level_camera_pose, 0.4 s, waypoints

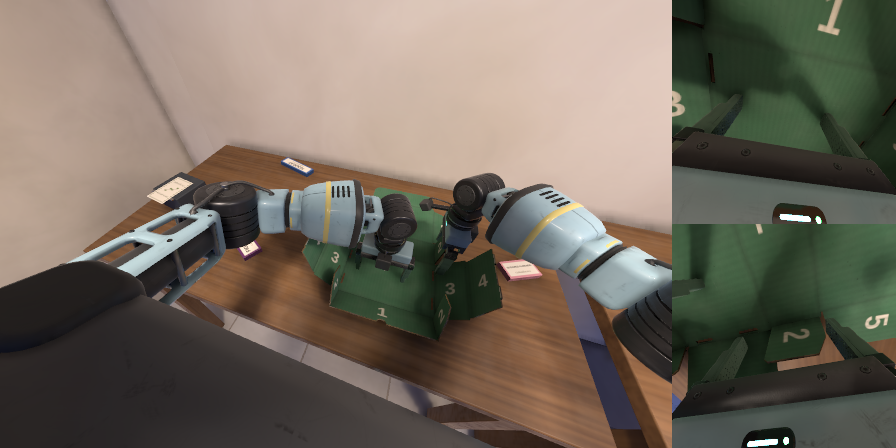R 288 508 353, -4 100 -4, 33 5 94, 110. L 119 527 309, 0 100 1, 94 0 -33, 109. Base. Head 20 48. Camera 542, 0 74 67, 100 0 0
R572627338496600496533505594110 L530632327500600501594500467109 B500500500 E500500

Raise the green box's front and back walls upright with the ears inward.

R571626339496600495531506595110 L529635327499600501594501467110
